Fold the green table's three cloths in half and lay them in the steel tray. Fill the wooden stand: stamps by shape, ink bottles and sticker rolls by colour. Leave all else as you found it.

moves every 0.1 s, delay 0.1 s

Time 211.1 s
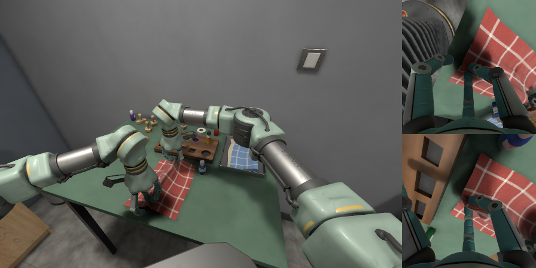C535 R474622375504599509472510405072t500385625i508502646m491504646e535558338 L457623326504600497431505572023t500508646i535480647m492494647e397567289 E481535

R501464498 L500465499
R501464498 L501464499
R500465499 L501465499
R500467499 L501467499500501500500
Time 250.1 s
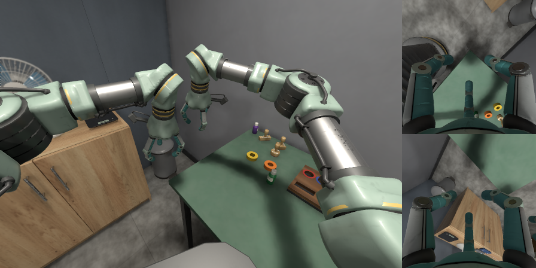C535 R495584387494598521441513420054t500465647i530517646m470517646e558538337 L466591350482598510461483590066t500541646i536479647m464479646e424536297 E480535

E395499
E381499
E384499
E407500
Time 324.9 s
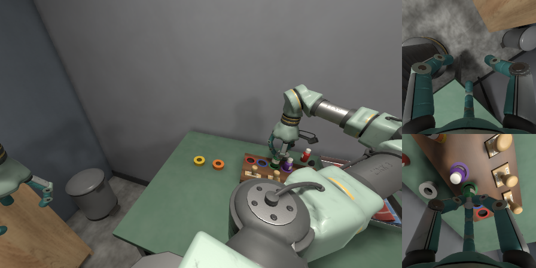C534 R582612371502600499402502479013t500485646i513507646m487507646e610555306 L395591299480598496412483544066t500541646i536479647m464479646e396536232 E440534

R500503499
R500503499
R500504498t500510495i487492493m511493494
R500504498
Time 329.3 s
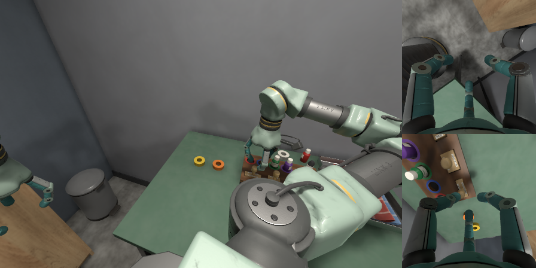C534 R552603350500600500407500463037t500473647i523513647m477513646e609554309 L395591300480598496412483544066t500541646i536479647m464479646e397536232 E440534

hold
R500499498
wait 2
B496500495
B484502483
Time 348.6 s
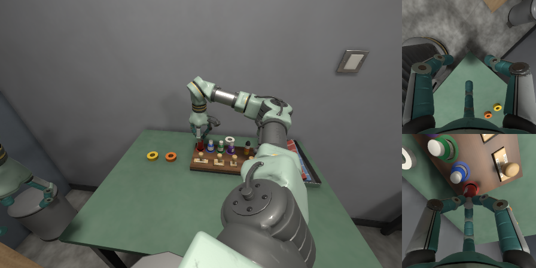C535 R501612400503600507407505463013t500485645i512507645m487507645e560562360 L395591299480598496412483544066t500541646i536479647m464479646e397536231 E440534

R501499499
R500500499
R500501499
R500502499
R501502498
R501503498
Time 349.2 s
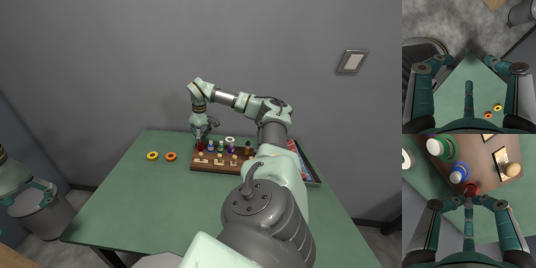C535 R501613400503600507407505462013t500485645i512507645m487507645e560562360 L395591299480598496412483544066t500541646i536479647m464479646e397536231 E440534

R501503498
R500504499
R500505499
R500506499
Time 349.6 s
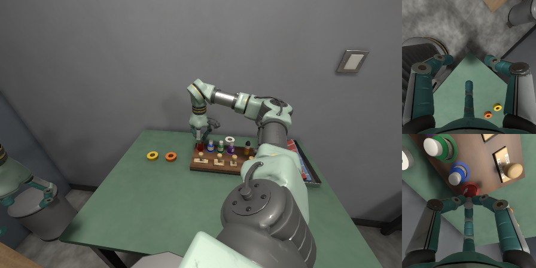C535 R501615400503600507407505463013t500485645i512507645m487507645e560563360 L395591299480598496412483544066t500541646i536479647m464479646e397536231 E440534

hold
hold
hold
hold
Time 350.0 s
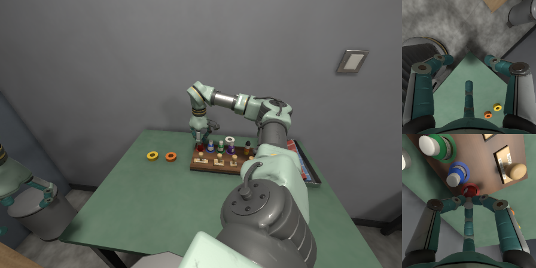C535 R501617400503600507407505462013t500485645i512507645m487507645e560563360 L395591299480598496412483544066t500541646i536479647m464479646e397536231 E440534

Rt500504498i494497497m506497497
Rt500499500i499500500m501500500
Rt500498500i501501500m499501500
Rt500498500i502501500m498501500
Rt500497500i503502500m497502500
Rt500492500i507504500m492505500
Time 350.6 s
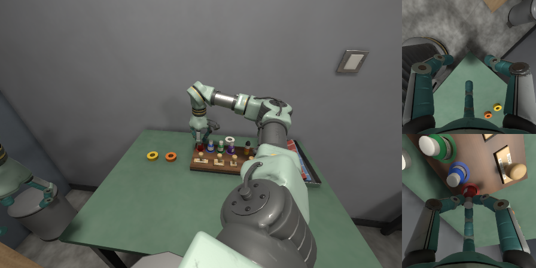C535 R501617400503600507407505462018t500482646i514509645m485508646e560563360 L395591299480598496412483544066t500541646i536479647m464479646e397536231 E440534

Ri508504501
Rt500494501m494504501
Ri504502501
Rm498501501
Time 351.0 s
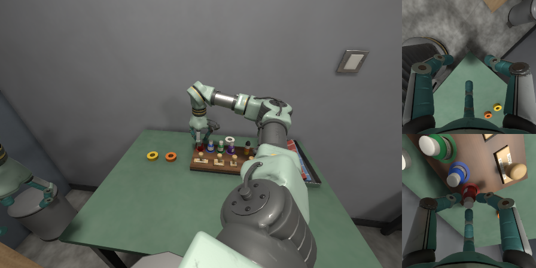C535 R501617400503600507407505462035t500474646i522512646m478513646e560563360 L395591299480598496412483544066t500541646i536479647m464479646e397536231 E440534

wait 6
R501494498t500492500i507504500m493504500
R501489498t500485500i513508500m487508500
R501481498i512507500m488507500
R500476498
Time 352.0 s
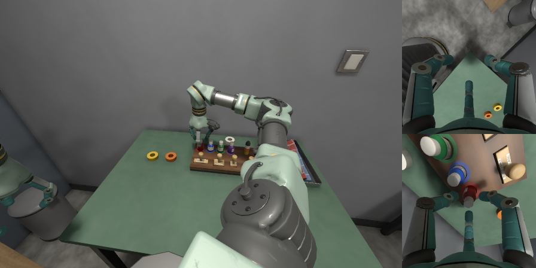C535 R501616400503600507407505463050t500466647i528516647m472516647e560562360 L395591299480598496412483544066t500541646i536479647m464479646e397536231 E440534

R499476498500497500500
R497480498499494500500
R490486497499488500500
R482491496499483499500e481504508
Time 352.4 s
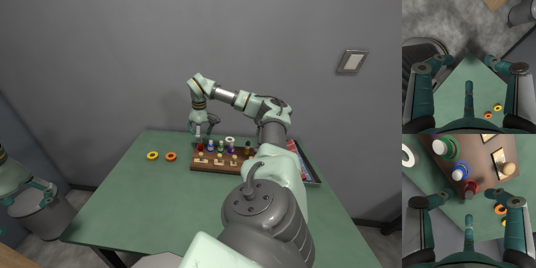C535 R500608400502600506409505459067t500458647i536521647m464521647e558562361 L395591299480598496412483544066t500541646i536479647m464479646e397536231 E440534

R470493495499480499500e472506510
R461494494499479500500
R453495492499478500500
R450496491499478500500
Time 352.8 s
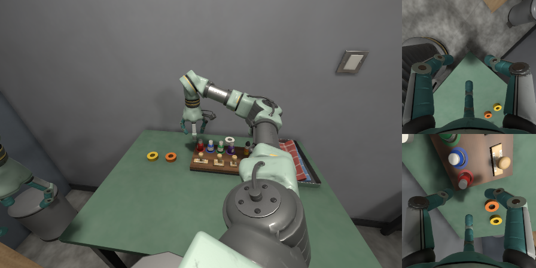C535 R492607399502600505419505442067t500458647i536521647m464521647e551564363 L395592299480598496412483544066t500541646i536479647m464479646e397536231 E440534

R448497490499478500500e452501510
R448497491499478500500e453495508
R450498491499479500500e454493506
R452500492499479500500
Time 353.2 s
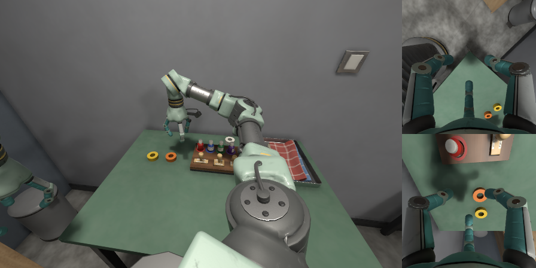C535 R473606396501600504439503421067t500458647i536521647m464521647e533564366 L395591299480598496412483544066t500541646i536479647m464479646e397536231 E440534

R452506491499479500500
R451513491499479500500
R452520490499479500500
R455525491498480500500
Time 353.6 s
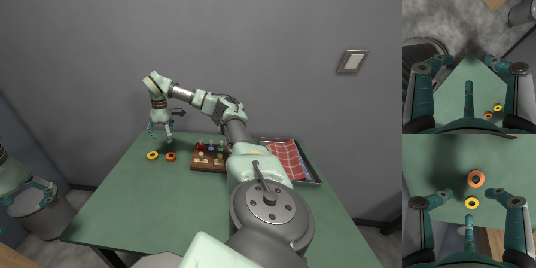C535 R458607394500600502457502410067t500458647i536521647m464521647e522563367 L396591299480598496412483544066t500541646i536479647m464479646e397536231 E440534

R464529492498480500500
R473531494499481500500
R485532496500486501500
R493532497
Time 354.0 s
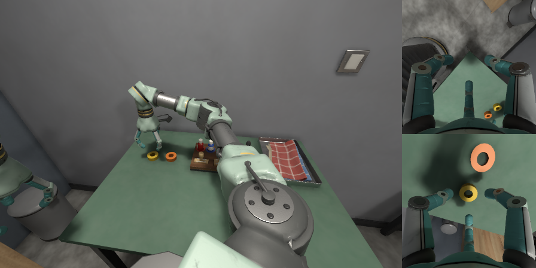C535 R445617392501600500479500402067t500458647i536521647m464521647e510567366 L396591299480598496412483544066t500541646i536479647m464479646e397536231 E440534

R499530498
R500527498
R501521498500500500500
R501515499
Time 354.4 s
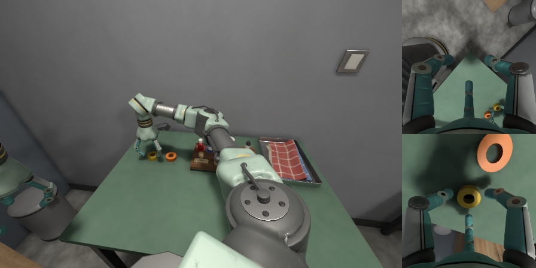C535 R443629391500600500486500401067t500458647i536521647m464521647e509574365 L396591299480598496412483544066t500541646i536479647m464479646e397536231 E440534

R501508499
hold
R500499498
hold
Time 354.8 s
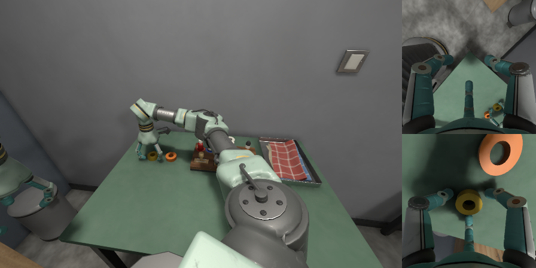C535 R443632391500600500486500401067t500458647i536521647m464521647e509575365 L396591299480598496412483544066t500541646i536479647m464479646e397536231 E440534

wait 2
R500498498t500504500i496498500m504498500
R499498497t500512500i490494500m510494500
Rt500504499i495497499m505497499
Rt500502500i498499500m502499500
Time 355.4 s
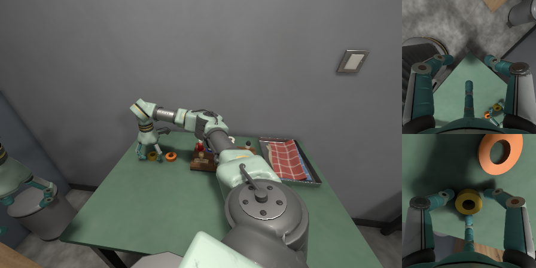C535 R443632391500600500486500401059t500463647i533519647m467519647e509575365 L396591299480598496412483544066t500541646i536479647m464479646e397536231 E440534

Rt500501500i499500500m501499500
Rt500506499i494497499m506497499
Rt500503500i497498500m503498500
Rm502499500
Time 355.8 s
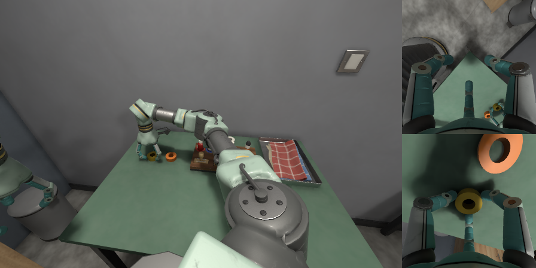C535 R443632391500600500486500401050t500467646i529517646m471516647e509575365 L396591299480598496412483544066t500541646i536479647m464479646e397536231 E440534

Rt500504499i494496498m506497498
Rt500508497i490494496m510494496
Rt500509497i489494496m510494496
hold
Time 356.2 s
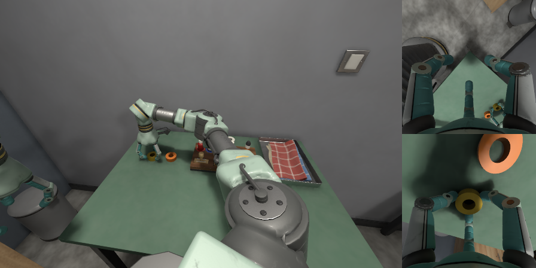C535 R443632391500600500486500401046t500469646i527516646m473515646e509575365 L396591299480598496412483544066t500541646i536479647m464479646e397536231 E440534

hold
R500495499i491494497
R501491499
R501485499
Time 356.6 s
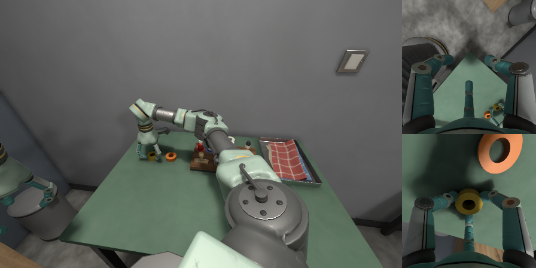C535 R443632391500600500486500401046t500469646i527516646m473515646e509575364 L396591299480598496412483544066t500541646i536479647m464479646e397536231 E440534

R502480499
R503476500
R506472500
R511468501
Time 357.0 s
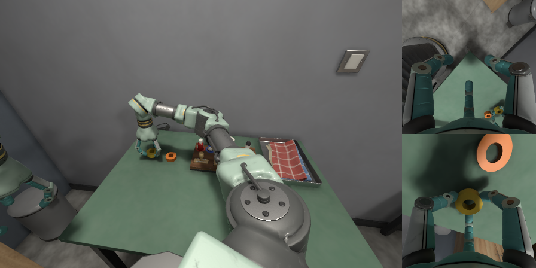C535 R444625391500600500486500401046t500469646i527516646m473515646e510571365 L396591299480598496412483544066t500541646i536479647m464479646e397536231 E440534

R518464501499499500500
R528461501
R536461501
R543465501500499500500
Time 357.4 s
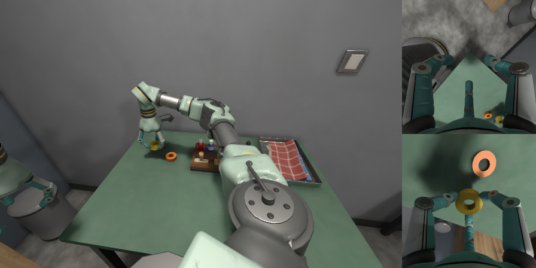C535 R452613392500600499487499401046t500469646i527516646m473515646e517565367 L396591299480598496412483544066t500541646i536479647m464479646e397536231 E440534

R546472501
R547480500500499500500
R547486500500499500500
R548489500
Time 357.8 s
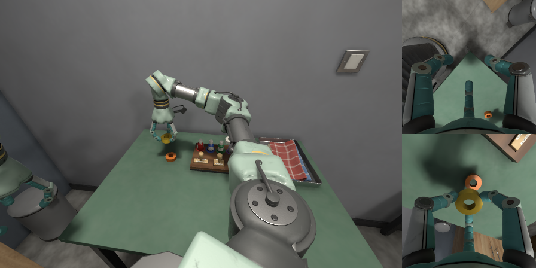C535 R467605393499600500488500401046t500469646i527516646m473515646e531561367 L396591299480598496412483544066t500541646i536479647m464479646e397536231 E440534

R549491500500499500500
R551492500
R553492500500499500500
R554493500
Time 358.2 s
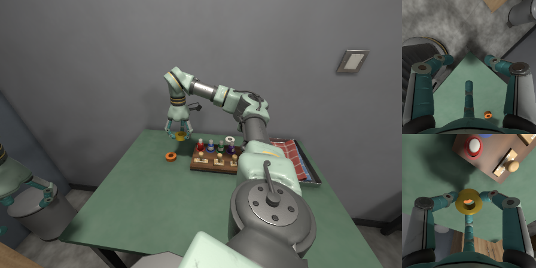C535 R483603393499600500489500401046t500469646i527516646m473515646e546560364 L396591299480598496412483544066t500541646i536479647m464479646e397536231 E440534

R554494499500499499500
R554495499500498499500
R554496499
R554497499
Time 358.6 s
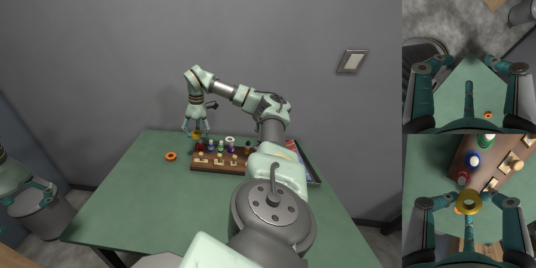C535 R501602393500600500491500400046t500469646i527516646m473515646e561559359 L395591299480598496412483544066t500541646i536479647m464479646e397536231 E440534

R553498499500499500500
R553498498
R552498498500499500500
R552498498500499500500
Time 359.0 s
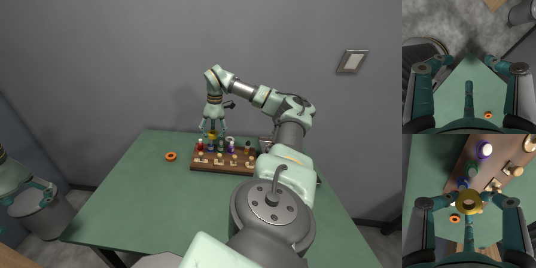C535 R519602393500600500492500400046t500469646i527516646m473515646e574558352 L395591299480598496412483544066t500541646i536479647m464479646e397536231 E440534

R552499498500498500500
R553499497
R552499497
R549499497500499500500
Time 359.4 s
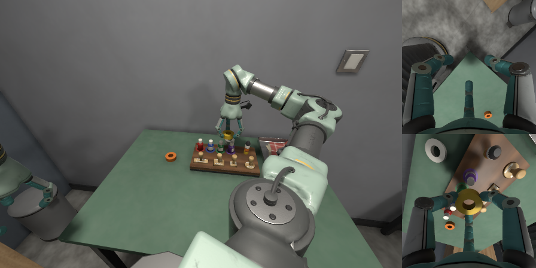C535 R536602393499600500493500400046t500469646i527516646m473515646e585556343 L395591299480598496412483544066t500541646i536479647m464479646e397536231 E440534

R546499497
R542500497500499499500e518498481
R538501496e515501484
R529502497
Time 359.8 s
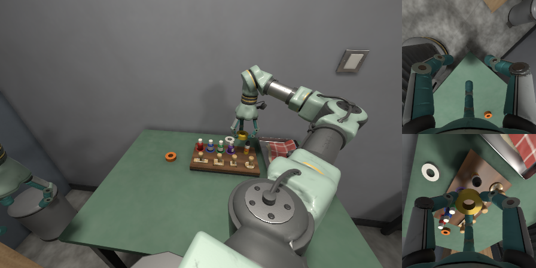C534 R551602392500600500494500400046t500469646i527516646m473515646e592555336 L395591299480598496412483544066t500541646i536479647m464479646e396536231 E440534

R520504497500500500500
R511506498
R505507498
hold
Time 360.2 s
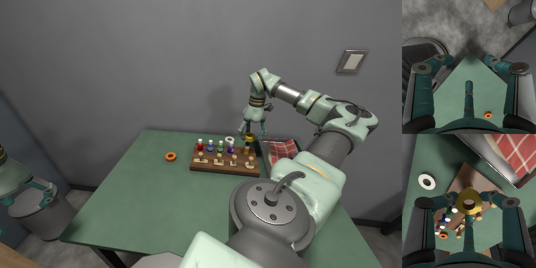C534 R556605392500600499494499400046t500469646i527516646m473515646e594556334 L395591299480598496412483544066t500541646i536479647m464479646e396536231 E440534

hold
hold
R500499499
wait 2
R500499498
R500500497
R500501497
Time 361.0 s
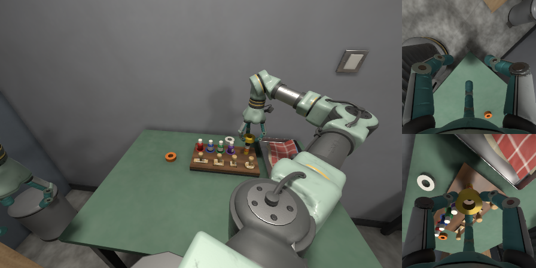C535 R556606392500600499494499400046t500469646i527516646m473515646e594556334 L395591299480598496412483544066t500541646i536479647m464479646e396536231 E440534

R500502498
R500504498
R500506499
R500508499
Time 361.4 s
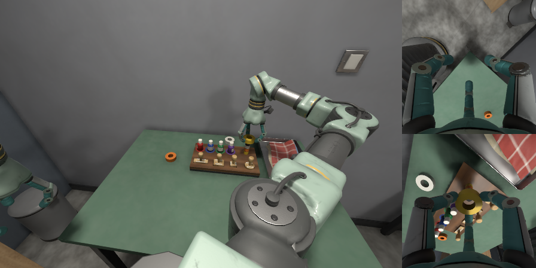C534 R556607392500600499494499400046t500469646i527516646m473515646e595557333 L395591299480598496412483544066t500541646i536479647m464479646e396536231 E440534

R500509498
R500511498
R501511498
R501508499
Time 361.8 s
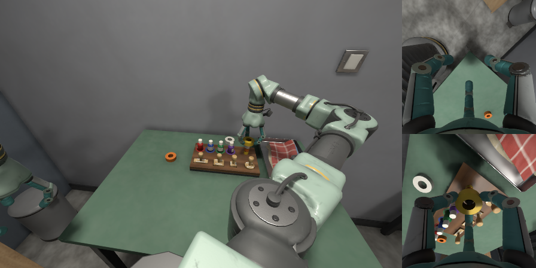C534 R556611391500600499494499400046t500469646i527516646m473515646e595558333 L395591299480598496412483544066t500541646i536479647m464479646e396536231 E440534

hold
hold
hold
R500498498
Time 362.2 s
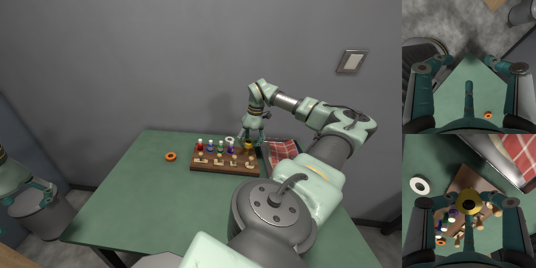C534 R556613391500600499494499400046t500469646i527516646m473515646e595559333 L395591299480598496412483544066t500541646i536479647m464479646e396536231 E440534

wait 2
R501499499
R501501499
R501502499
R500503498
R500504498
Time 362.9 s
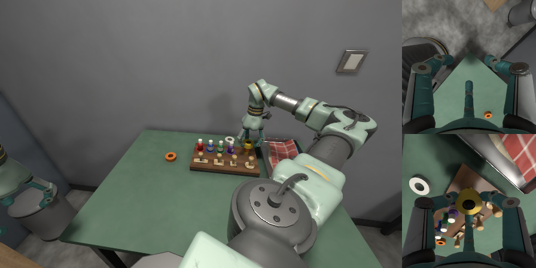C534 R556614391500600499494499400046t500469646i527516646m473515646e595559333 L395591299480598496412483544066t500541646i536479647m464479646e396536231 E440534

R500506498
R500507499
R500509499
R500510499
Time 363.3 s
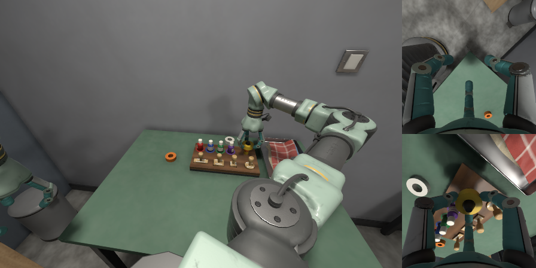C534 R556616391500600499494499400046t500469646i527516646m473515646e595560333 L395591299480598496412483544066t500541646i536479647m464479646e396536231 E440534

R500512498e498509501
R500513498
R501515499
R501516499
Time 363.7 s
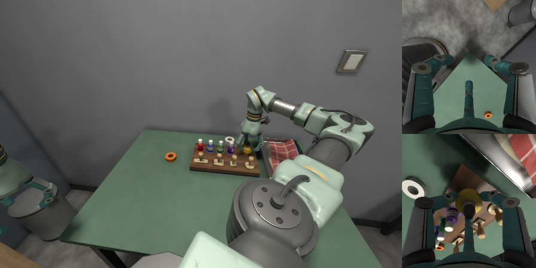C534 R556621391500600499494499400046t500469646i527516646m473515646e595563333 L395591299480598496412483544066t500541646i536479647m464479646e396536231 E440534

R501513499
hold
R500502499
hold
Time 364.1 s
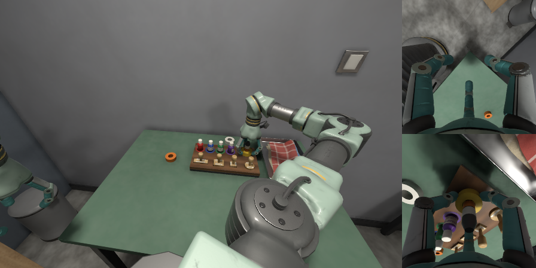C535 R556626391500600499494499400046t500469646i527516646m473515646e595564333 L395592299480598496412483544066t500541646i536479647m464479646e396536231 E440534

hold
hold
Rt500504499i495496499m505498499
Rt500499500i499500500m501500500
Rt500498500i501501500m499501500
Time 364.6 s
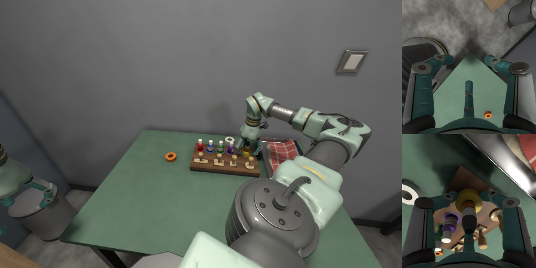C534 R556626391500600499494499400047t500468646i527516646m473516646e595564333 L395592299480598496412483544066t500541646i536479647m464479646e396536231 E440534

Rt500497500i502501500m497501500
Rt500497500i503502500m497502500
Rt500494500i506504500m494503500
Ri506503500m494503500
Rt500496500m495503500
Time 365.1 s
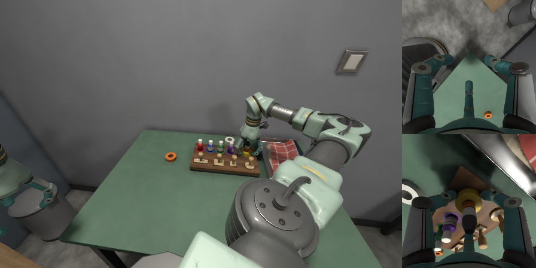C534 R556626391500600499494499400055t500464646i531518646m469518646e595564333 L395592299480598496412483544066t500541646i536479647m464479646e396536231 E440534

hold
Ri501501500
hold
Rt500499500
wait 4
R500496498
R500493498
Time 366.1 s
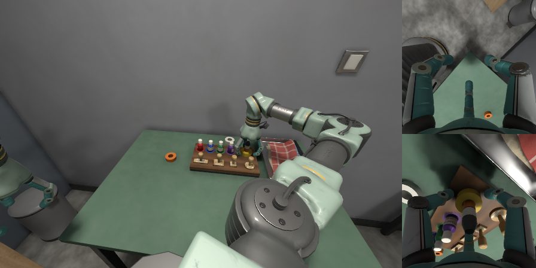C534 R556626391500600499494499400065t500459646i535521646m465520646e595564333 L395592299480598496412483544066t500541646i536479647m464479646e396536231 E440534

R500489498
R501485499
R501480499
R501476499
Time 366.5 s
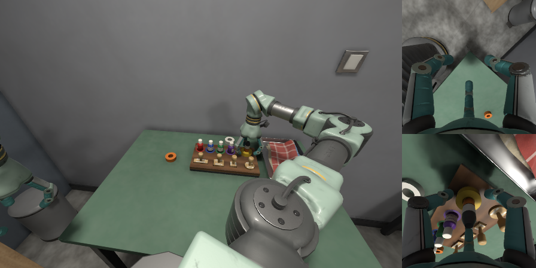C534 R556623391500600499494499400065t500459646i535521646m465520646e595562333 L395592299480598496412483544066t500541646i536479647m464479646e396536231 E440534

R500472499
R500468499e498491502
R499462499e496489504
R498458499e496487504
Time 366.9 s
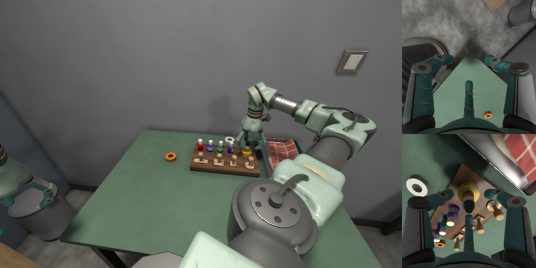C534 R556613391500600500494500400065t500459646i535521646m465520646e595559333 L395592299480598496412483544066t500541646i536479647m464479646e396536231 E440534

R493466499
R488477499
R477488499500501500500
R467493499
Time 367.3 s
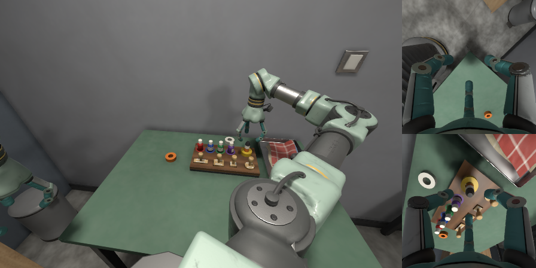C534 R553603392500600500494500400065t500459646i535521646m465520646e593556335 L395592299480598496412483544066t500541646i536479647m464479646e396536232 E440534

R457495498
R450497498500501500500
R445497498
R444497498500502500500e467506529
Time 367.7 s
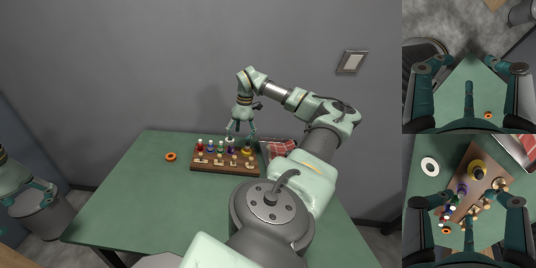C535 R541602392500600500493500400065t500459646i535521646m465520646e588556340 L395592299480598496412483544066t500541646i536479647m464479646e396536231 E440534

R446498497e467509528
R448498497
R450498497501501500500
R451499497
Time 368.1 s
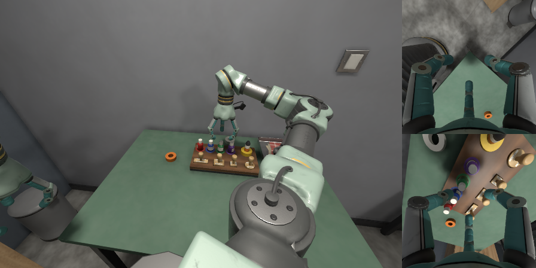C535 R521602391500600500491500400065t500459646i535521646m465520646e575558351 L395591299480598496412483544066t500541646i536479647m464479646e397536231 E440534

R451499497
R450500497500501501500
R450500497
R451501496500501501500
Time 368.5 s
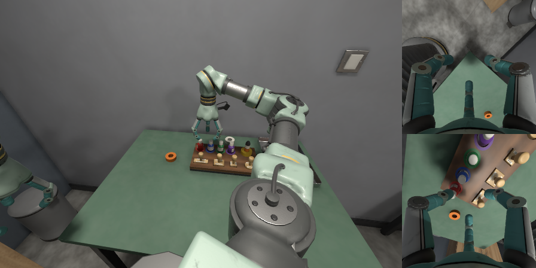C535 R504602391500600500490500400065t500459646i535521646m465520646e563559358 L395591299480598496412483544066t500541646i536479647m464479646e397536231 E440534

R452502496500501500500
R453502496
R455503497500501500500
R458504497
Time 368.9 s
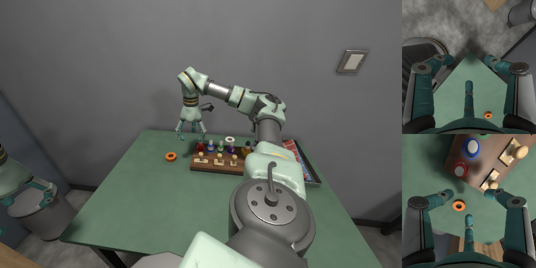C535 R490603390500600500489500401065t500459646i535521646m465520646e553560362 L395591299480598496412483544066t500541646i536479647m464479646e397536231 E440534

R461505497501501500500
R464507497501502500500
R466514497
R468523497
